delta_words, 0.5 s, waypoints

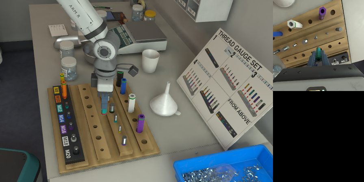R -42 655 723, 0 100 0, 6 0 -100, 17. Base. Camera 782, 7 63 77, 99 -10 0

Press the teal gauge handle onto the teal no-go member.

R left 113 down 3 away 51 ccw 12 close 17
